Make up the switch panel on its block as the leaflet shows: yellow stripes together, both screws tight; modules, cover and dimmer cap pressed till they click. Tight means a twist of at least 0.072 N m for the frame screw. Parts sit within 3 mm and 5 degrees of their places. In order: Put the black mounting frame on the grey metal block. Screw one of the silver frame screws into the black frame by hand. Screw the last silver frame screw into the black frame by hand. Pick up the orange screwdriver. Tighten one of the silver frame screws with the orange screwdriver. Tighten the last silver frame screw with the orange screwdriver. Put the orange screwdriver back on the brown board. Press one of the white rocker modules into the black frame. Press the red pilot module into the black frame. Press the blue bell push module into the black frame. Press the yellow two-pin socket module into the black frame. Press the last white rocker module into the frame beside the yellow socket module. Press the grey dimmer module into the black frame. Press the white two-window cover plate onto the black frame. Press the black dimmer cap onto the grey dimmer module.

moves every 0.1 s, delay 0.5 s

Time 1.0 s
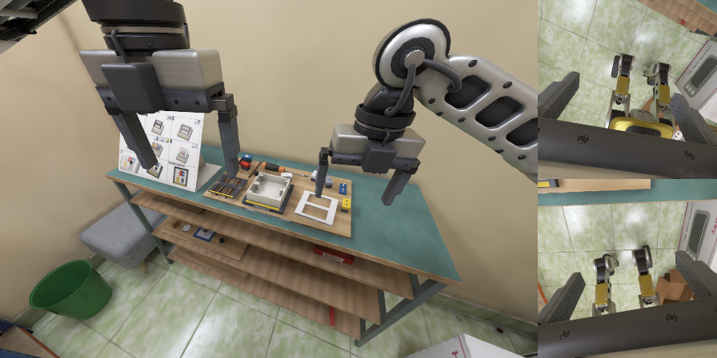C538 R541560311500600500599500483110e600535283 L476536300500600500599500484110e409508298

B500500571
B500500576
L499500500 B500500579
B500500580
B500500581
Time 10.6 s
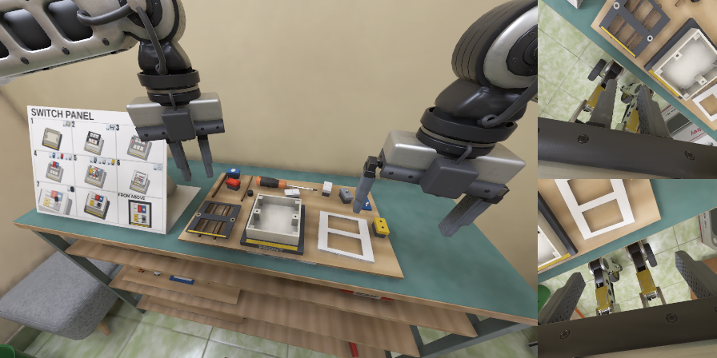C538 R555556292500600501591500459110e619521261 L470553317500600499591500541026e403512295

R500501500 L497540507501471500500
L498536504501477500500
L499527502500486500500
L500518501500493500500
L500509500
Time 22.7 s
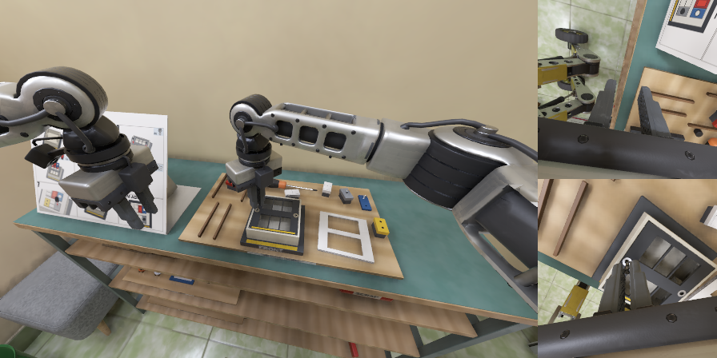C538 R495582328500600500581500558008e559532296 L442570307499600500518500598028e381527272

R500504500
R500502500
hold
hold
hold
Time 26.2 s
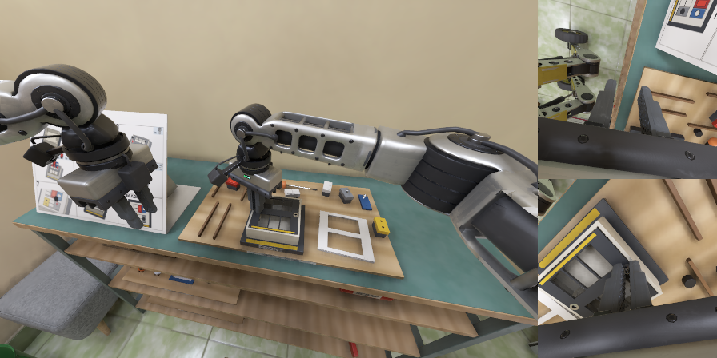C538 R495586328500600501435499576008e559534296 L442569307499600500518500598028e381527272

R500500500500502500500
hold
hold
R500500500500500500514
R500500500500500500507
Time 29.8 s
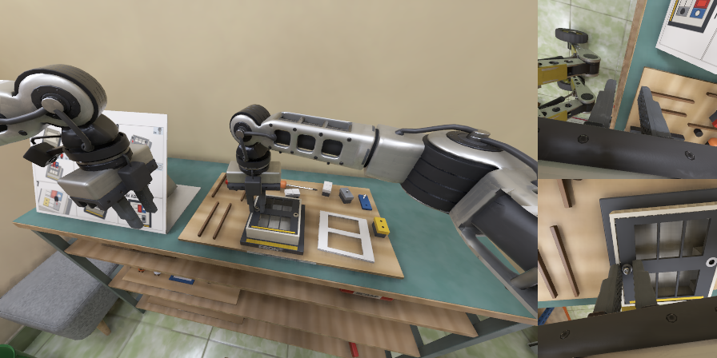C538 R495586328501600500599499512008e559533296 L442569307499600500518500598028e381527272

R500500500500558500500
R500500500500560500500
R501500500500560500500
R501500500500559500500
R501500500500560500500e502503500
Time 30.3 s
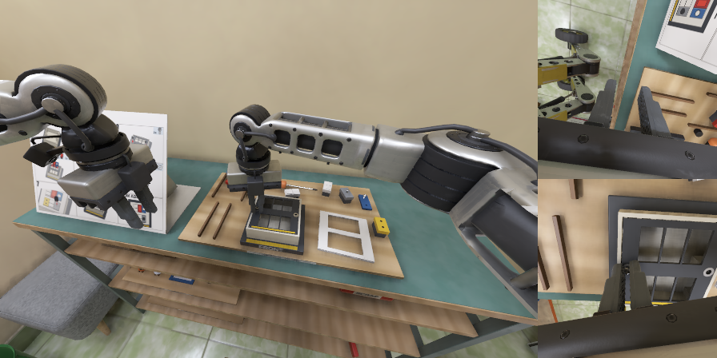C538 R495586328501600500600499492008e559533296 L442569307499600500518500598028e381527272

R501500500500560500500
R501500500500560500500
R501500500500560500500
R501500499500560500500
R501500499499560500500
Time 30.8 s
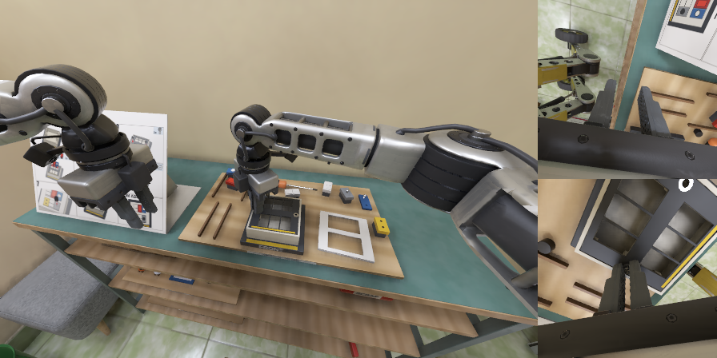C538 R495586328500600499536500407007e559534296 L442569307499600500518500598028e381527272

R501500499499560500500
R501500499499560500500
R501500499499559500500
R500500499499559500500e499504500 Le500499500
R500500499499560500500
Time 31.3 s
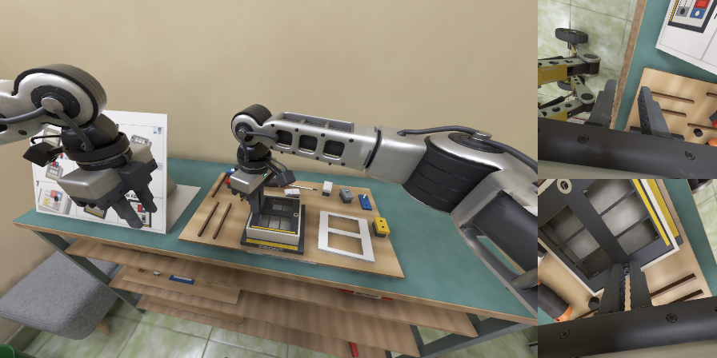C538 R495586328499600501431500427008e560534296 L442569307499600500518500598028e381527272

R500500499500560500500
R500500499500560500500
R500500499499560500500
R500500499499560500500
R499500499500556500500
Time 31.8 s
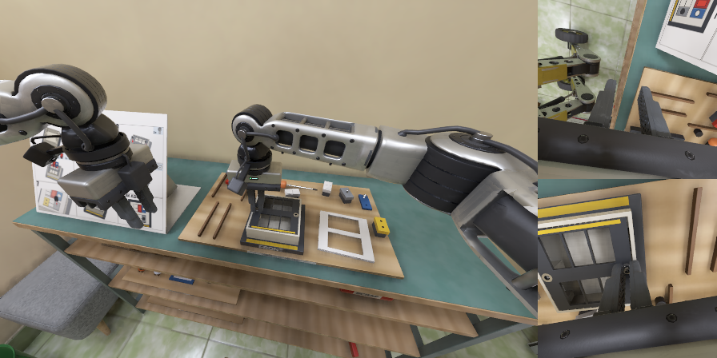C538 R495586329499600501405499530008e560535296 L442569307499600500518500598028e381527272

R499500499500535500500
hold
hold
hold
R499500500500500500514
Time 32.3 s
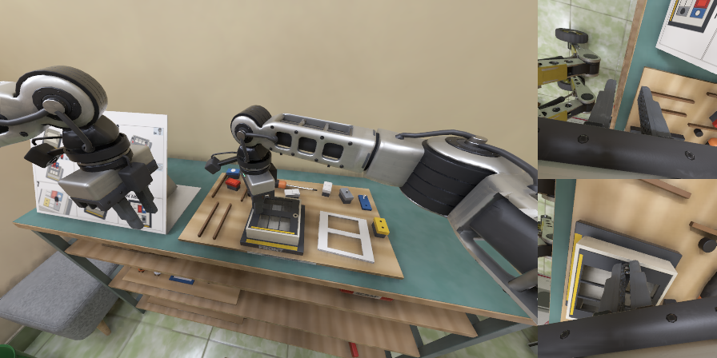C538 R495586328500600501486499599008e559535296 L442569307499600500518500598028e381527272

R499500500500500500507
R500500500
hold
R501500500500486500500
R500500500500462500500
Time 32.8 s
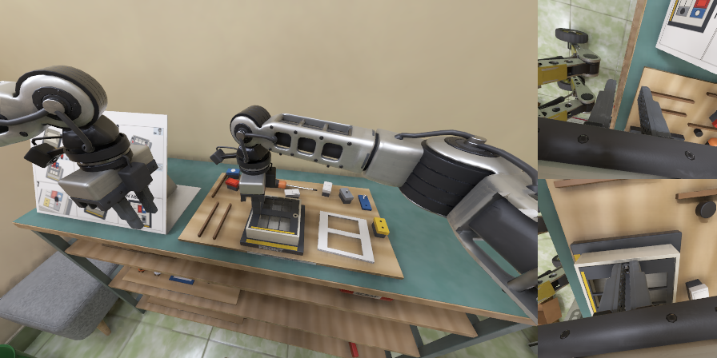C538 R495586328501600501506499600009e559535296 L442569307499600500518500598028e381527272

R500500501500446500500
R500500501500441500500
R500500500500441500500
R500500500500440500500
R500500500500440500500
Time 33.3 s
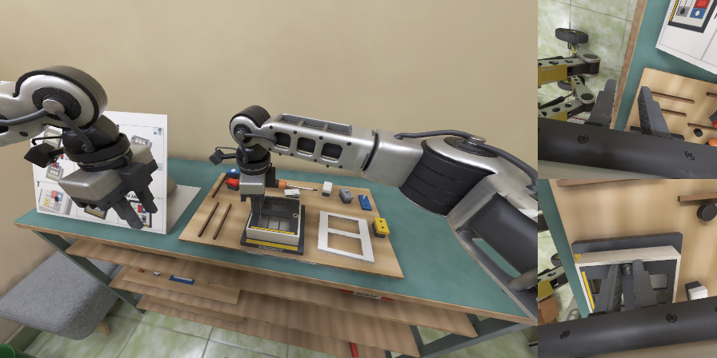C538 R495587328501600501490499600015e559535296 L442569307499600500518500598028e381527272

R500500500500440500500
R500500500500440500500
R500500500500440500500
R500500500500441500500
R500500500500441501500
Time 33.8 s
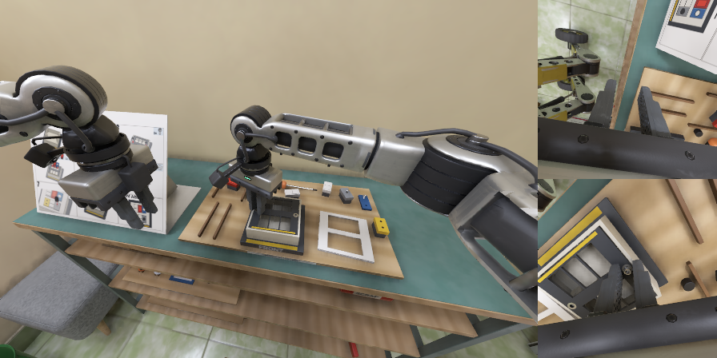C538 R495587328500600501407500536015e559535296 L442569307499600500518500598028e381527272

R500500500500440501500
R500500500500440500500
R500500500500440500500
R500500499500440500500
R500500499500440500500
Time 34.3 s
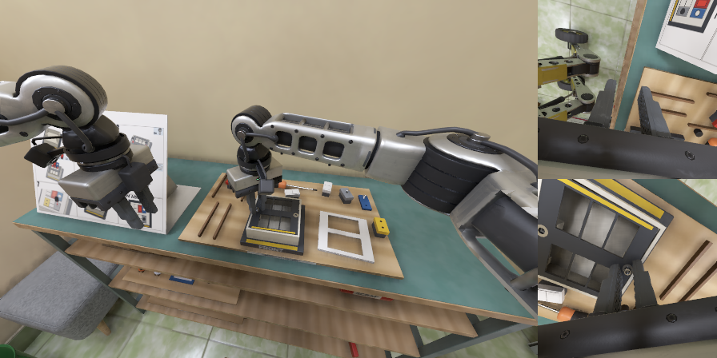C538 R495586328500600500427500432015e560534296 L442569307499600500518500598028e381527272

R500500500500440500500
R500500500500440500500
R500500500500441500500
R500500500500441500500
R500500500500440500500
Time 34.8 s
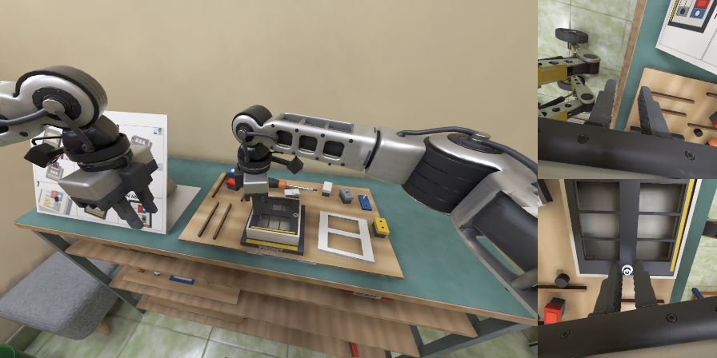C538 R495586328500600499530499405015e560534296 L442569307499600500518500598028e381527272

R500500500500453500485
R500500500500477500500
hold
hold
R500500500500514500500
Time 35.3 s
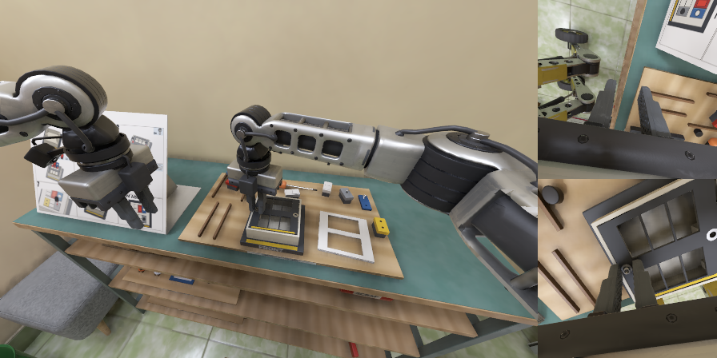C538 R495586328500600499599500486015e559534296 L442569307499600500518500598028e381527272

R500500500500538500500
R500500500500554500500
R500500500500559500500
R500500500500560500500
R501500500500560500500
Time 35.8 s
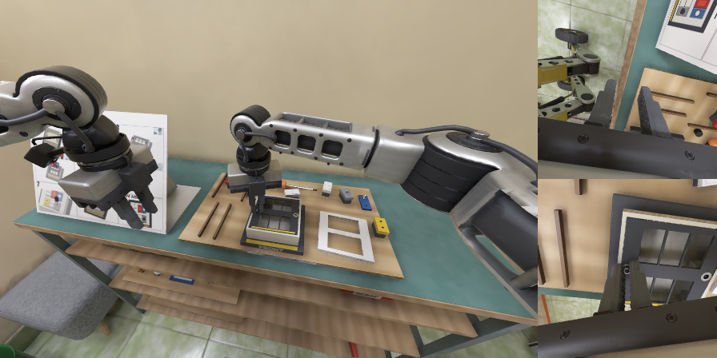C538 R495586328500600499599500515008e559534296 L442569307499600500518500598028e381527272

R501500500500559500500
R501500500500559500500e501503501
R501500500500560500500
R501500500499560500500
R501500499499560500500
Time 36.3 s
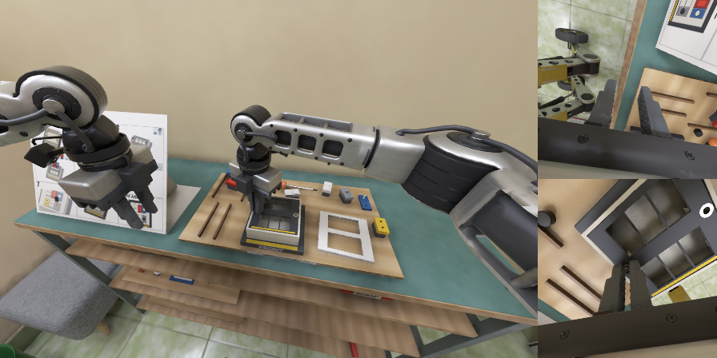C538 R495586328500600499565500424008e559534296 L442569307499600500518500598028e381527272

R501500499499560500500
R501500499499560500500
R501500499499560500500
R501500499499560500500
R500500499499560499500
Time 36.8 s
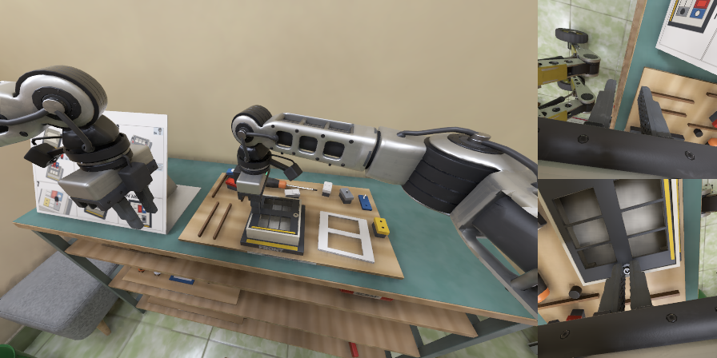C538 R495586328499600500460499408008e560534296 L442569307499600500518500598028e381527272

R500500499499560499500e498503500
R500500499500560500500
R500500499500560500500
R500500499499559500500
R500500499499559500500
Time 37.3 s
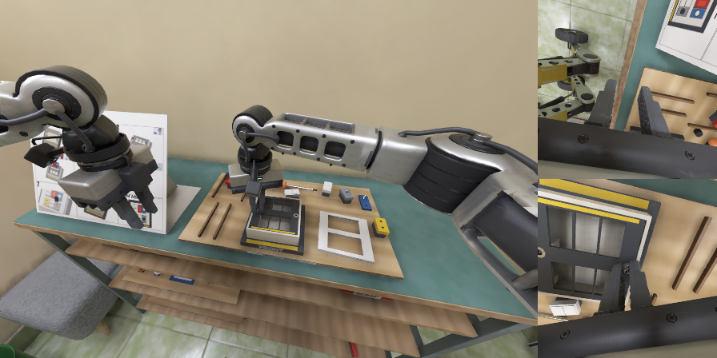C538 R495586329499600501400499497008e560534296 L442569307499600500518500598028e381527272

R500500499500560500500
R499500499500547500500
R499500500500523500500
hold
hold
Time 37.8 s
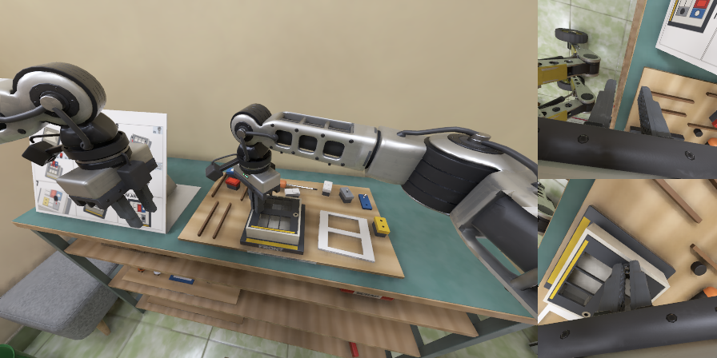C538 R495586328500600501454499589008e559534296 L442569307499600500518500598028e381527272

R499500500500499500514
R499500500500499500507
hold
hold
R501500500500496501500
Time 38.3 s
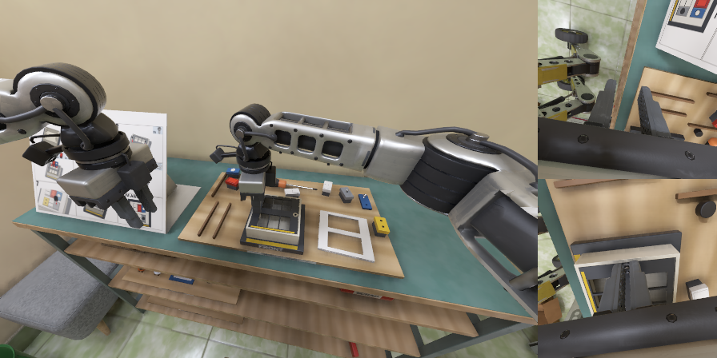C538 R495586328501600501507499600008e559534296 L442569307499600500518500598028e381527272

R501500500500475500500
R500500500500453500500
R499500500500442500500
R500500500500440500500
R500500500500440500500
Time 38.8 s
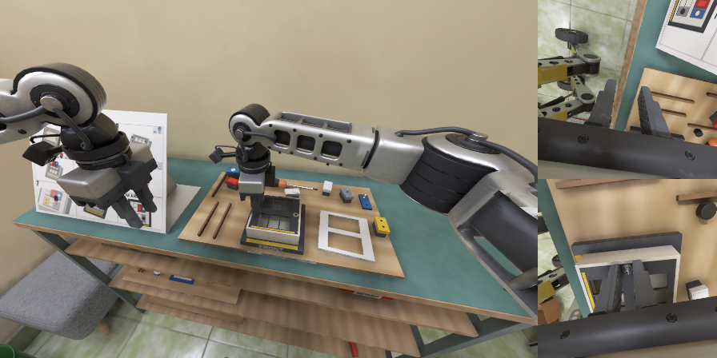C538 R495586328501600501505499600015e559534296 L442569307499600500518500598028e381527272

R500500500500441500500
R500500501500441500500
R500500501501440500500
R500500500500440500500
R500500500500440500500
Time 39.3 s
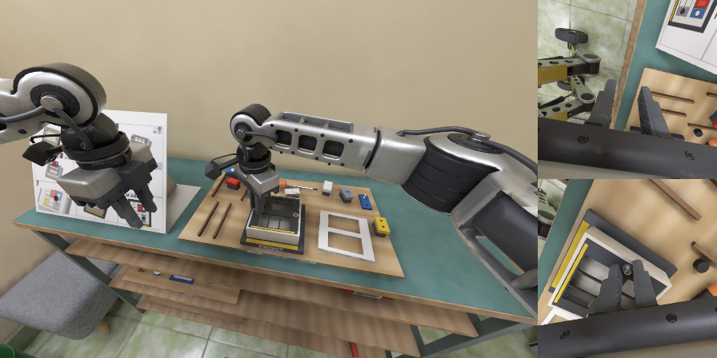C538 R495586328500600500424500565015e560534296 L442569307499600500518500598028e381527272

R500500500500440500500
R500500499500440500500
R500500499500440500500
R500500500500440500500
R500500500500441500500
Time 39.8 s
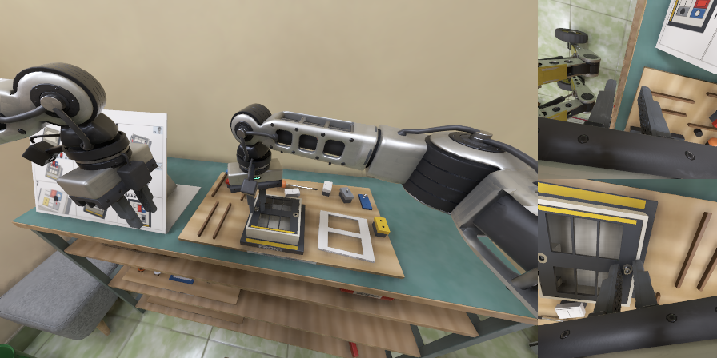C538 R495586328500600500409500460015e559534296 L442569307499600500518500598028e381527272

R500500500500441500500
R500500500500440500500
R500500500500440500500
R500500500500440500500
R500500500500440500500
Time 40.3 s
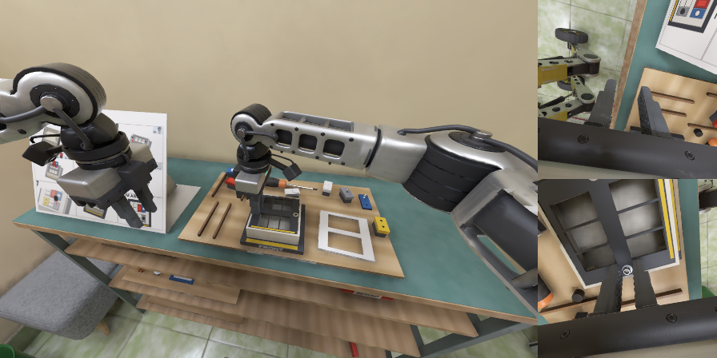C538 R495586328500600500497500400015e559533296 L442569307499600500518500598028e381527272

R500500500500440500500
R500500500500444500485
R500500500500465500500
hold
hold
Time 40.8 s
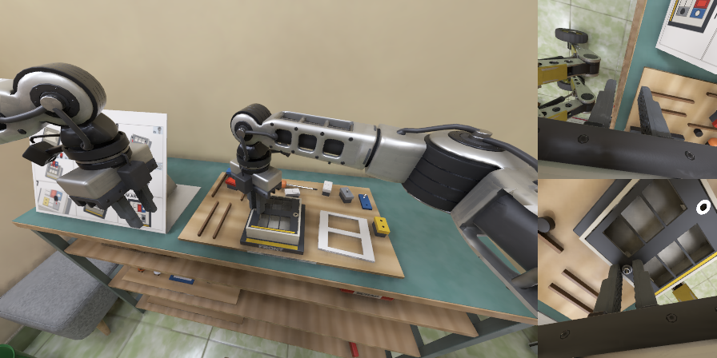C538 R495586328500600500589500454015e559533296 L442569307499600500518500598028e381527272

R500500500500504500500
R500500500500525500500
R500500500500547500500
R500500500500558500500
R500500500499560500500
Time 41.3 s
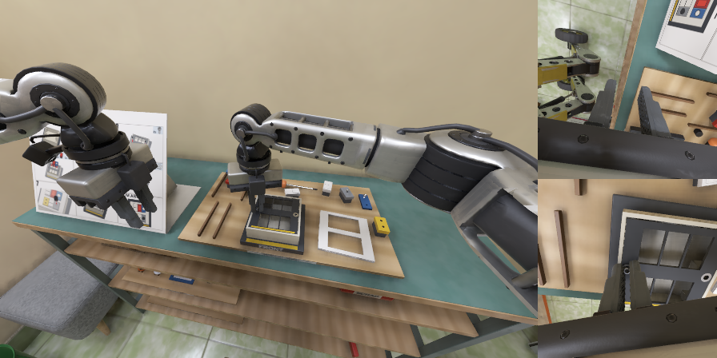C538 R495586328500600500599500517008e559533296 L442569307499600500518500598028e381527272

R500500500499560500500
R500500500500560500500
R501500500500560500500
R501500500500559500500
R501500500500559500500e501503501
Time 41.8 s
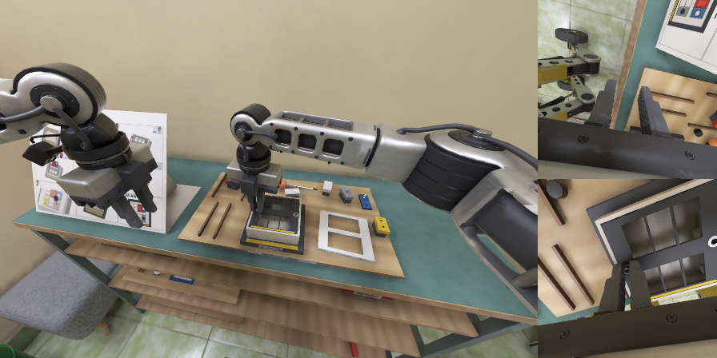C538 R495586328500600500586500450008e559533296 L442569307499600500518500598028e381527272

R501500500499560500500
R501500499499560500500
R501500499499560500500
R501500499499560500500
R501500499499560500500
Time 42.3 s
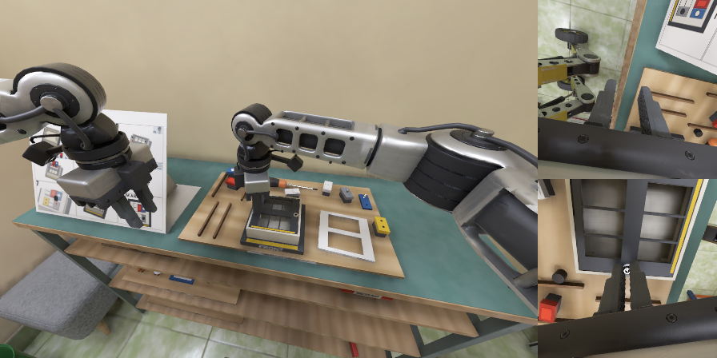C538 R495586328499600500493500400008e560534296 L442569307499600500518500598028e381526272

R500500499499560499500
R500500499499560499500
R500500499500560500500
R500500499500560500500
R500500499500559500500e499504500 Le500499500
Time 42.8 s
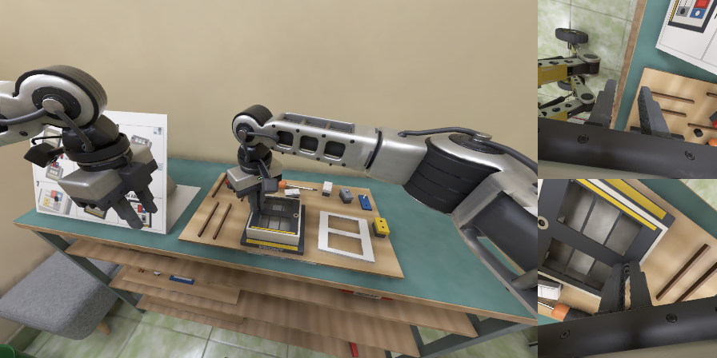C538 R495586328499600501407499464008e560534296 L442569307499600500518500598028e381527272

R500500499499559500500
R500500499499560501500
R499500499500556500500
R499500500500535500500
hold
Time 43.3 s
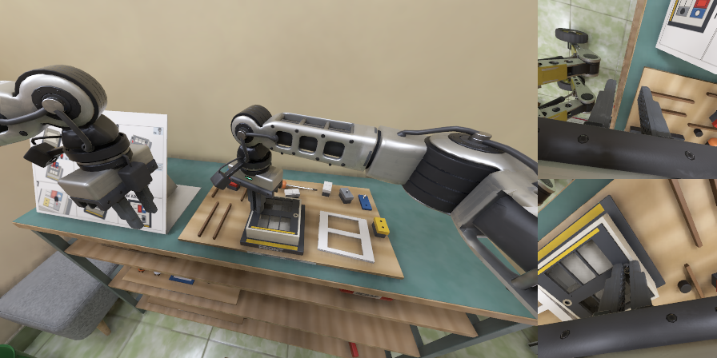C538 R495586328500600501427499569008e560535296 L442569307499600500518500598028e381527272

hold
R499500500500500500500
hold
hold
R499500500500500501514
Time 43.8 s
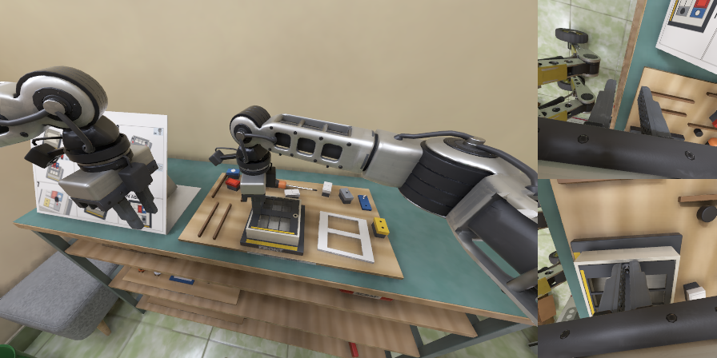C538 R495587328501600501506499600008e559536296 L442570307499600500518500598028e381527272

R499500500500500501507
hold
hold
R501500500500495500500
R501500500500475500500
R500500500500453500500
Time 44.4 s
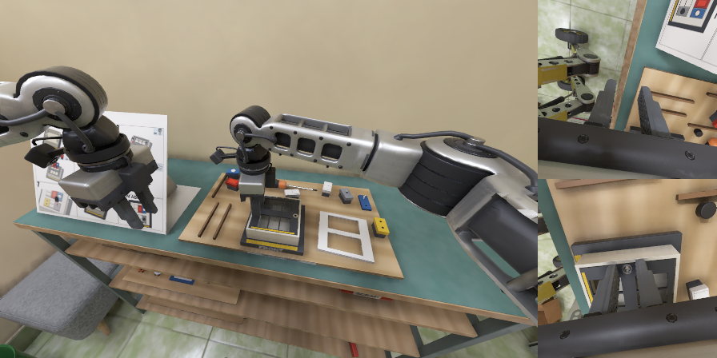C538 R495587328500600500506500600014e559536296 L442570307499600500518500598028e381527272

R500500500500442500500
R500500500501440500500
R500500500501440500500
R500500500500440500500
R499500500500440500500
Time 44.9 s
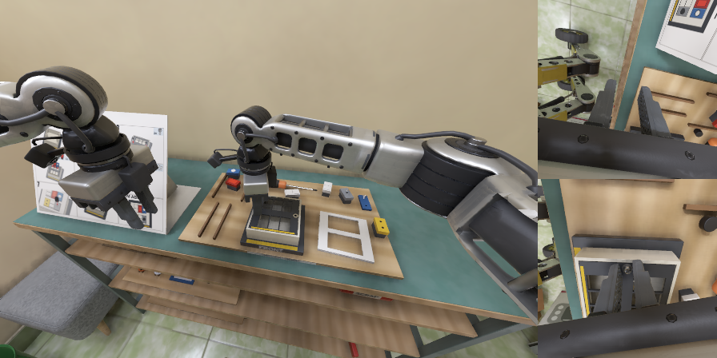C538 R495587328500600500470500595015e560535296 L442570307499600500518500598028e381527272

R499500500500440500500
R500500500501440500500
R500500500501441500500
R500500501500441500500
R500500500500440500500
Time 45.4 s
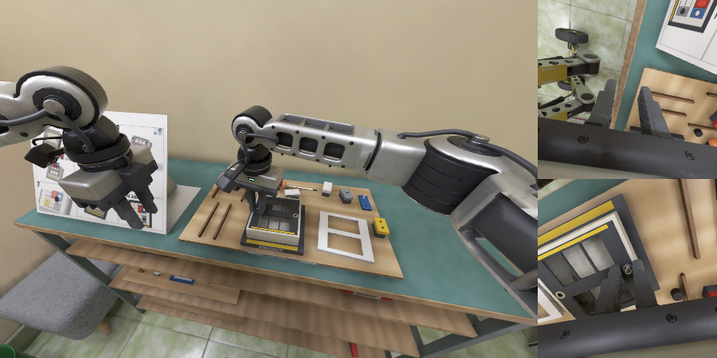C538 R495587328499600500401499514015e560535296 L442570307499600500518500598028e381527272

R500500500500440500500
R500500500500440500500
R500500500500440500500
R500500500500440500500
R500500500500440500500
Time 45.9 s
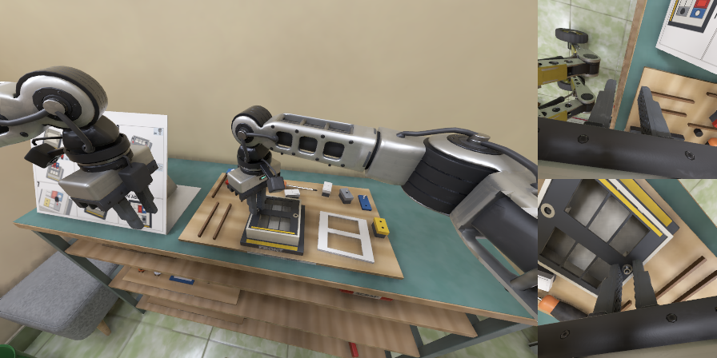C538 R495587328499600500444499417015e560534296 L442570307499600500518500598028e381527272

R500500500500441500500
R500500500500441500500
R500500500500440500500
R500500500500440500500
R500500500500444500485
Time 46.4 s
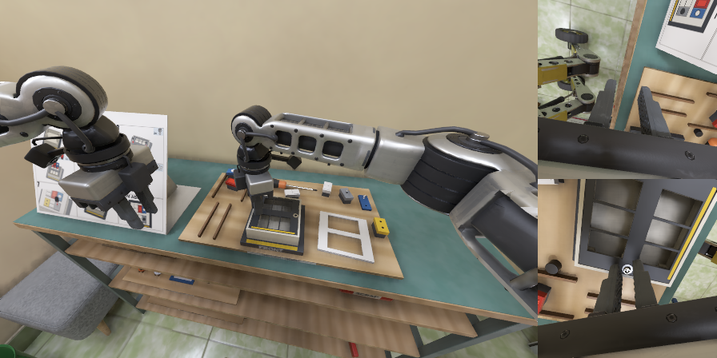C538 R495587328500600499551499414015e559534296 L442570307499600500518500598028e381527272

R500500500500465500500
R500500500500488500500
R500500500500498500500
R500500500500504500500
R500500500500525500500
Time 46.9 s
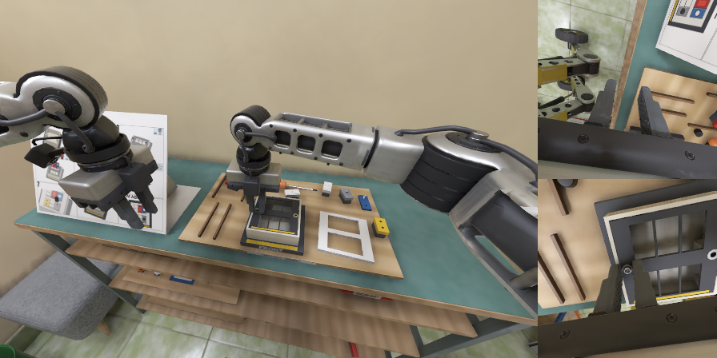C538 R495587328500600499600500506008e559534296 L442570307499600500518500598028e381527272

R500500500500548500500
R500500500500558500500
R500500500500559500500
R500500500500560500500
R500500500500560500500
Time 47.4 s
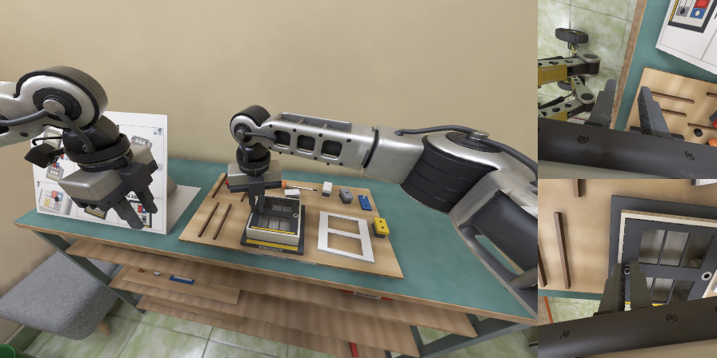C538 R495587328501600499600500502007e559534296 L442570307499600500518500598028e381527272

R500500500500560500500e503503500
R500500500500560500500
R500500500500559500500
R500500500500559500500
R500500500500560500500
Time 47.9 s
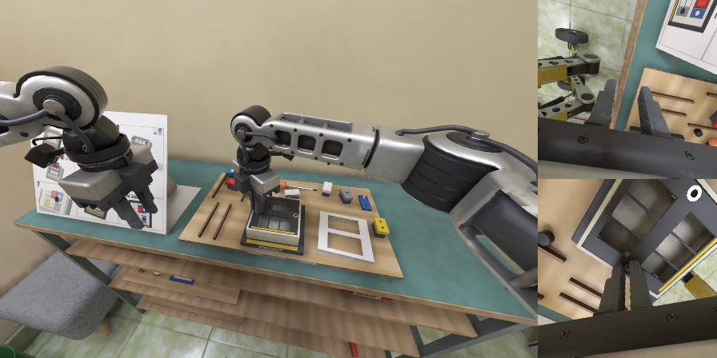C538 R495587328500600499546499411007e559534296 L442570307499600500518500598028e381527272

R500500500500560500500
R500500500500560500500
R500500500500560500500
R500500500500560500500
R500500500500560500500
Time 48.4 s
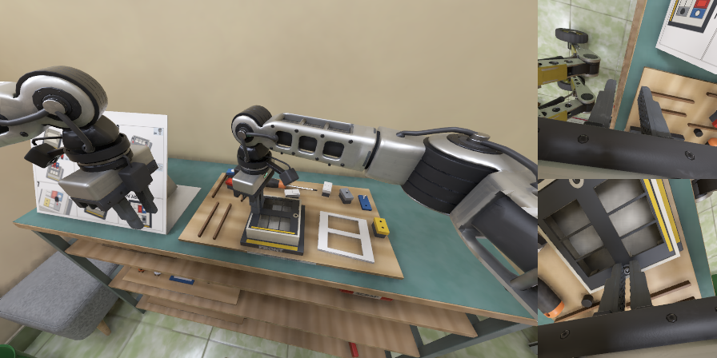C538 R495587328499600500440499420008e560534296 L442570307499600500518500598028e381527272

R500500500500560500500e500505499
R500500500500560500500
R500500500500560500500
R500500500500559500500
R500500500500560500500
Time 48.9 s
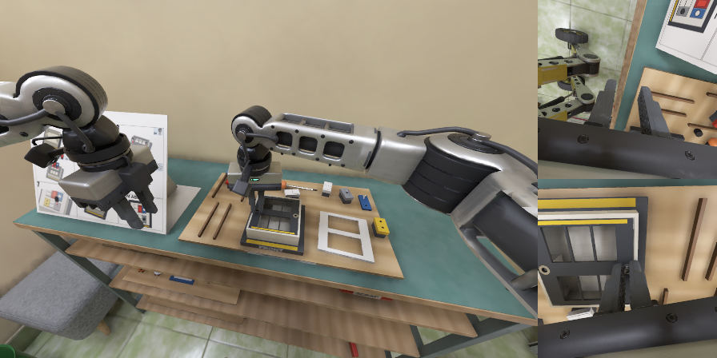C538 R495587328500600501402499520007e560534296 L442569307499600500518500598028e381527272

R500500500500556500500
R500500500500535500500
hold
R500500500500502501500
hold
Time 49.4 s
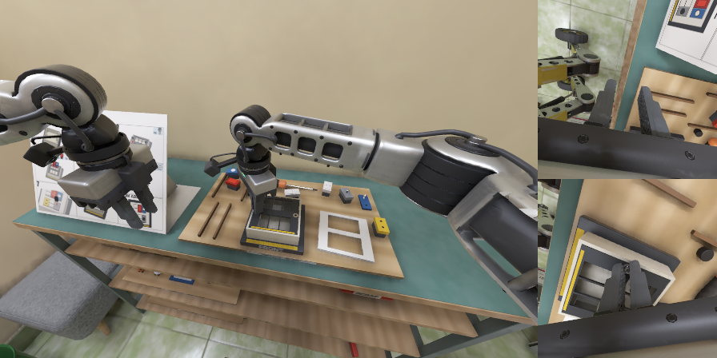C538 R495586328501600501475499597008e559535296 L442569307499600500518500598028e381527272

R500500500500500500500
R500500500500500500514
R500500500500500500507
hold
hold
